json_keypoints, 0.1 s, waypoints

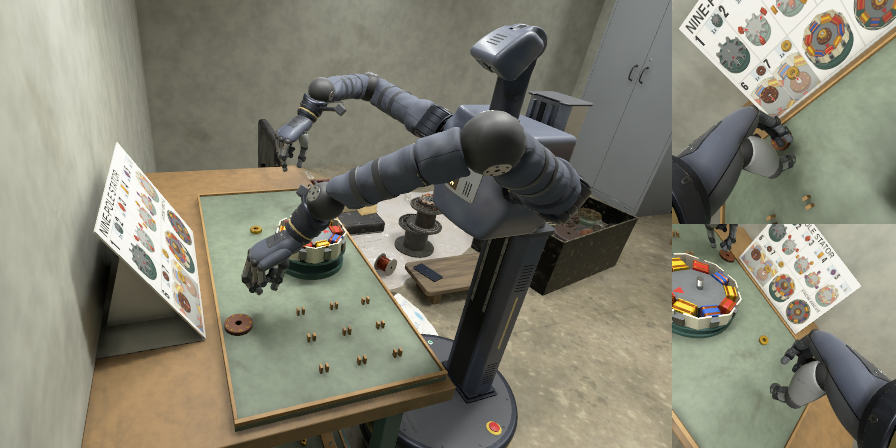R 480 -290 175, 0 1 -100, 92 39 0, 20, tips 15 22 124, 15 72 126, 6 44 74, -10 40 66, -21 39 59. L 640 112 81, 1 0 -100, -100 7 -1, 16, tips 15 -32 124, 24 -62 126, 6 -63 126, -10 -40 66, -22 -39 59. Base. Camera 795 808 628, -34 -81 -48, -93 34 9
{"right": {"points": [479.8, -290.2, 295.3, 461.5, -297.4, 175.2, 498.6, -281.7, 175.3], "thumb": [14.8, 22.4, 124.1], "index": [14.9, 71.8, 125.7], "middle": [6.3, 43.6, 74.0], "ring": [-10.2, 40.2, 65.8], "little": [-21.4, 39.0, 59.3]}, "left": {"points": [638.3, 111.7, 200.8, 622.0, 113.3, 80.6, 657.7, 110.8, 81.0], "thumb": [14.6, -31.7, 124.5], "index": [23.8, -62.4, 125.8], "middle": [6.3, -62.7, 125.6], "ring": [-9.7, -40.4, 65.5], "little": [-21.5, -39.3, 59.2]}, "base": [0.0, 0.0, 0.000]}

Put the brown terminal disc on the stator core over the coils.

{"right": {"points": [480.7, -289.6, 294.6, 462.0, -296.6, 174.6, 499.4, -281.2, 174.7], "thumb": [15.6, 22.0, 124.1], "index": [14.7, 71.8, 125.7], "middle": [6.0, 43.1, 74.3], "ring": [-10.3, 40.3, 64.4], "little": [-20.7, 38.9, 58.8]}, "left": {"points": [657.1, 119.4, 192.6, 641.4, 114.4, 72.4, 675.3, 126.1, 72.9], "thumb": [14.5, -31.6, 124.5], "middle": [6.3, -63.4, 125.5], "ring": [-9.7, -40.4, 65.7], "little": [-21.0, -39.2, 58.3]}, "base": [-0.1, 0.0, -0.001]}
